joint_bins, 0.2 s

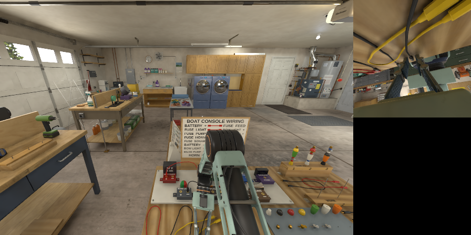R joints -1 51 -2 99 9 82 4, 317 39 22, -78 15 -61, -18 -98 0, 24. Torso joints 326. Base. Camera 13 136 683, 94 1 -34, 1 -100 0

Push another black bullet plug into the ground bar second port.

128 128 128 129 128 127 128 25 128 128 128 128
